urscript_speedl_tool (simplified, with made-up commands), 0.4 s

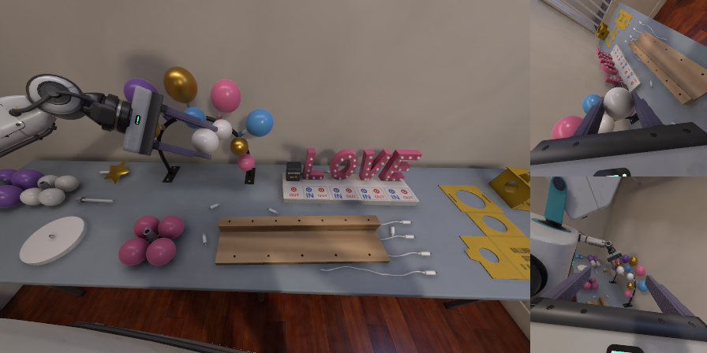R 234 88 55, -84 7 53, 50 -25 83, 128. L -146 261 386, 78 55 31, -22 70 -68, 61. Base. Head 9 45. Camera 599, 0 71 71, 100 0 0

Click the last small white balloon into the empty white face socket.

right: speedl(in_tool([0.000, 0.000, 0.000, 0.00, 0.00, 0.00]), a=5)
right: rq_move(0)
left: speedl(in_tool([-0.140, -0.029, -0.193, 0.13, -0.05, 0.36]), a=5)
left: rq_move(144)
set_base([0.000, 0.000, 0.000])
set_head([0.00, 0.00])
